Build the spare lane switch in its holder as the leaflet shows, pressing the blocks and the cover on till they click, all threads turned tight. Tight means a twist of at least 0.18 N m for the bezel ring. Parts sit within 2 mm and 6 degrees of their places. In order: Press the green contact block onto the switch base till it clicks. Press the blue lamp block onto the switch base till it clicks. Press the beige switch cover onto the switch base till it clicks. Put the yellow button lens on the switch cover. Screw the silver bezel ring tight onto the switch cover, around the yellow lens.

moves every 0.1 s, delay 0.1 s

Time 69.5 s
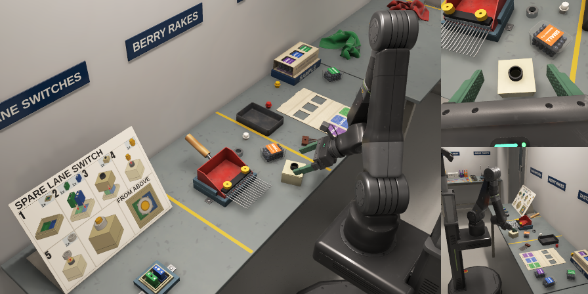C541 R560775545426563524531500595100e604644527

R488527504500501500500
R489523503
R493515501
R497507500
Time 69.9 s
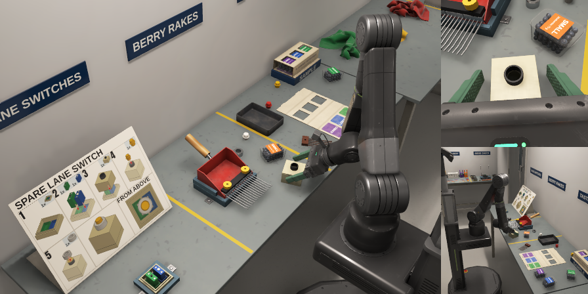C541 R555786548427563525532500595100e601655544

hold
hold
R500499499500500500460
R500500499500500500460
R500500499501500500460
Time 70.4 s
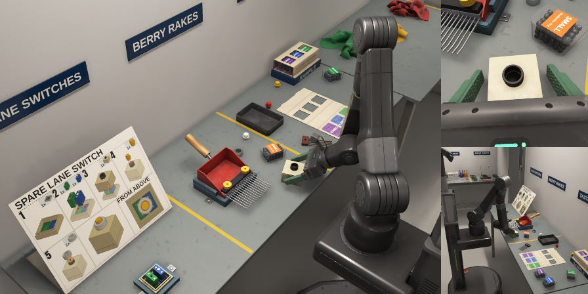C541 R554788548426563525532500595100e601657547

hold
R500499499500500500460
R499499499500500500460
R499500499500500500490
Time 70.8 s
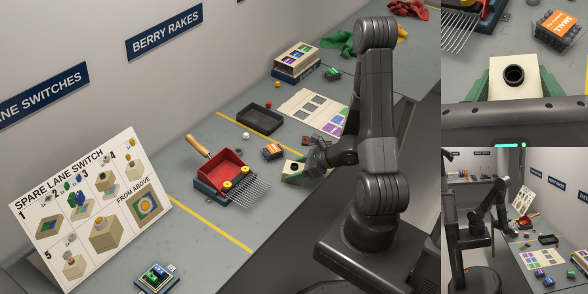C541 R554788548427563525532500595069e601658547

R500500499500500500490
R500499499500500500490
hold
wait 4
R500491499
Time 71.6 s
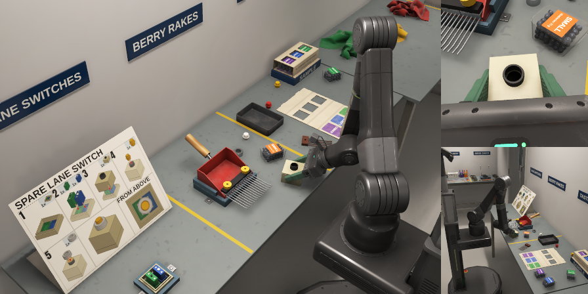C541 R554788548427563525532500595069e601657547

R499481498
R494471493500498500500
R488465487500494501500
R477468475500489501500
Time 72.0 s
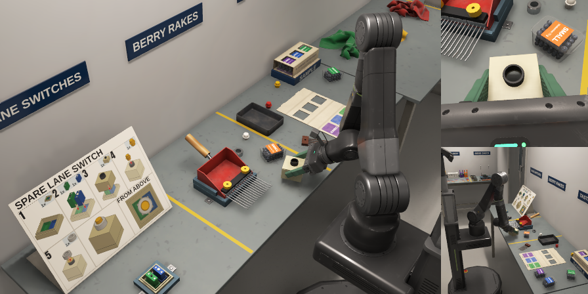C541 R553781547426563524531500595069e599649536

R468476465500485500500
R464485460500482500500
R463491458500481500500
R463495457500481500500
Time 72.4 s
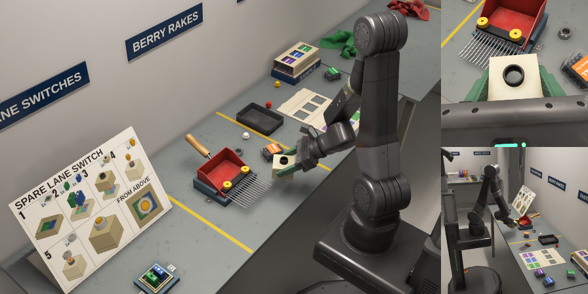C541 R541770533423563508510500599069e592639515

R464498457500481500500
R464500457500480500500
R464501456500480500500
R464501455499482501500
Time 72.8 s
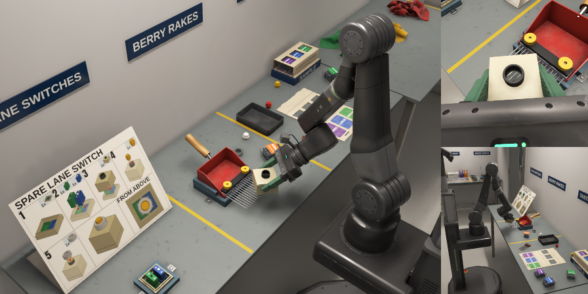C541 R524768514424563486481499598069e581639507

R465501455499482501500
R465502455500483500500
R465502455500484500500
R466502455500485500500
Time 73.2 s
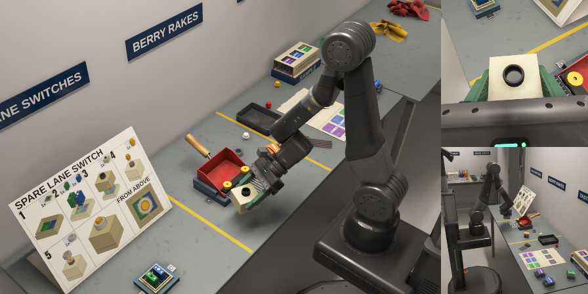C541 R509769495431563466456500590069e570640501

R466502456500486501500
R467503456499487501500
R467503456499488500500
R467503456500489500500
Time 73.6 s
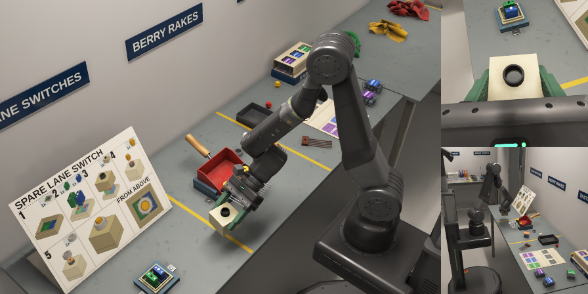C541 R494770475439563452438500578069e558644493

R468503457500491500500
R472502461500492501500
R477502467500493501500
R483501477500495500500
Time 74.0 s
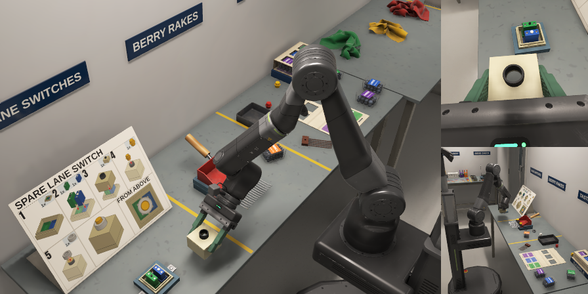C541 R480772456447563443427500568069e549648483

R489500485
R496499493500499501500
R500499498
hold
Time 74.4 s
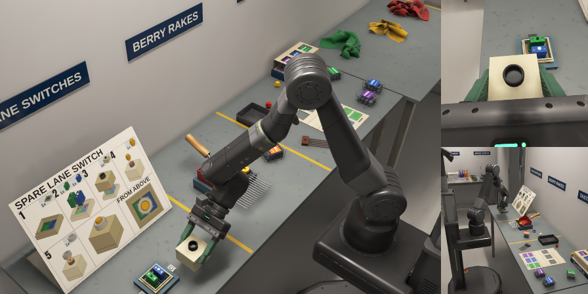C541 R474772448450563441423500564069e545650479

hold
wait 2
R503499502
hold
hold
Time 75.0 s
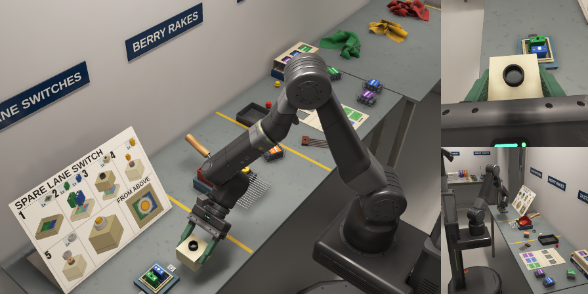C541 R474772449450563441423499564069e545650479

hold
R496499498
R489500496
R481501493
R473500490
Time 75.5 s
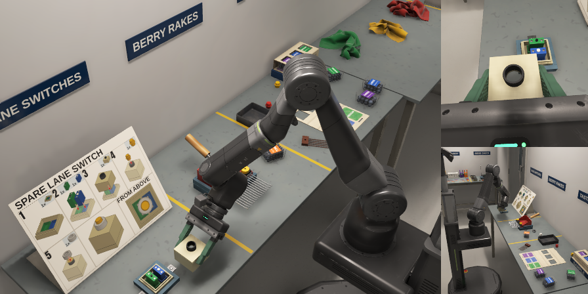C541 R472773448450563441423499564069e544651479

R469500488500500500500
R467501487
R468501488
R471501489
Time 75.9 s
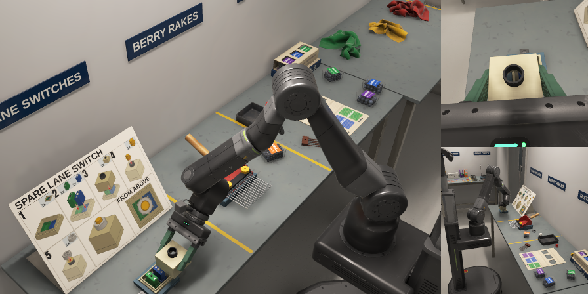C541 R458773443451563441423500564069e538656475

R479501492501500500500
R487502495
R494505498500501500500
R499509499
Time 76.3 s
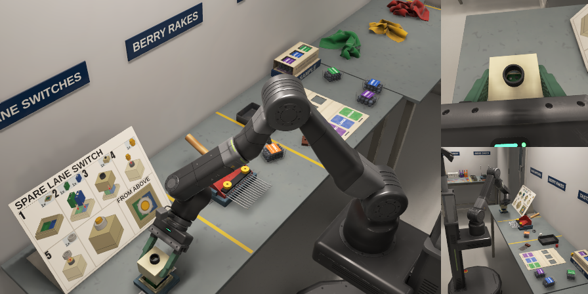C541 R448775439451564441423499564069e533660472

R501511500
R501510501
R502508501
R502505500
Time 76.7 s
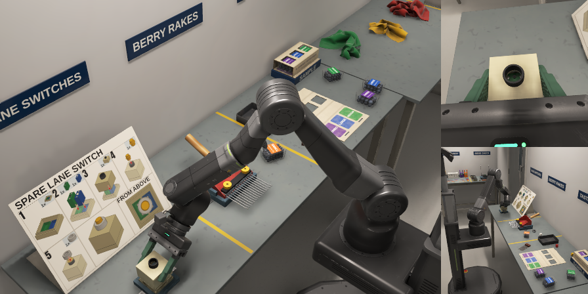C541 R447779439450564441424500565069e530663472

R501504500
R501503500
R501502500
hold
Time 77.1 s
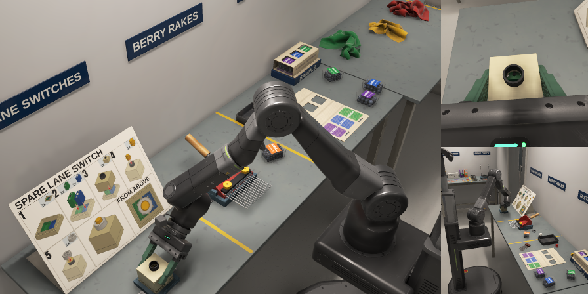C541 R447782439450564441424500565069e528664472

hold
R501502500
R501506500
R501508501
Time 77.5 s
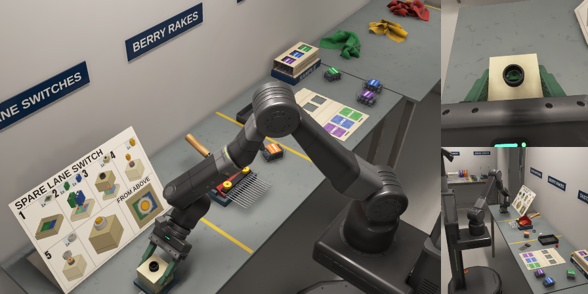C541 R447782439450564441424500564069e528665472

R501511501
R501512501
R501514500
hold
hold
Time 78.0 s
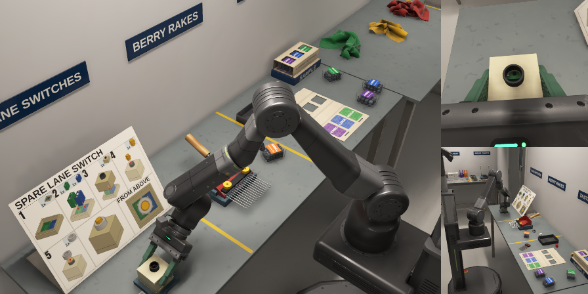C541 R448783439450563441424499564069e527665473

R501507500
R501501500
R501499500
R501499501501500499514
hold
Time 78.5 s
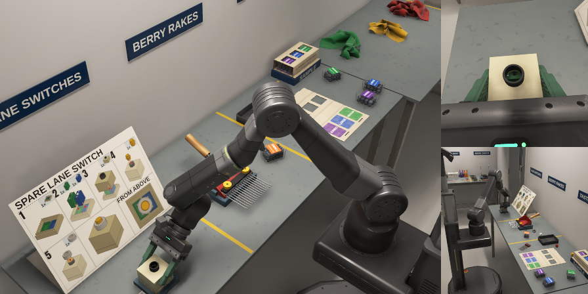C541 R448782439450564441424500564069e528665472

hold
hold
hold
hold
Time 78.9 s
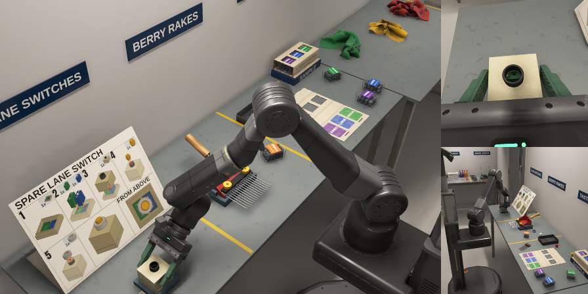C541 R447782439450564441424500564083e528665472

hold
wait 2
R502491501
R504482505
R508473513499501501500
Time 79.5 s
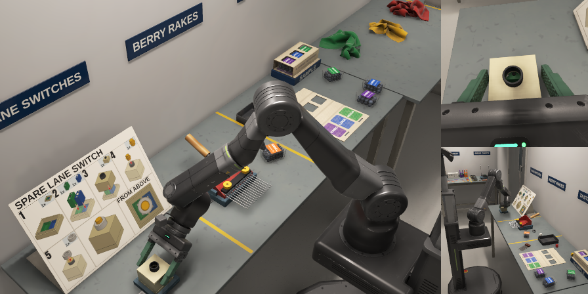C541 R448780439451564442424500564083e529664472

R511468523498503501500
R514467533498506501500
R517470539498507501460
R520473543498508501460
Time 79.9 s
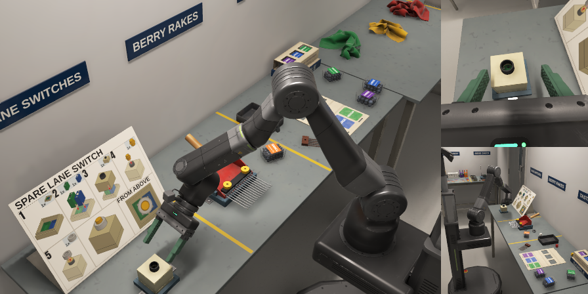C541 R453767451446562443428500569083e538655477

R521477545497509501460
R521480546497510502466
R522482547498510502500
R523485547499510502500
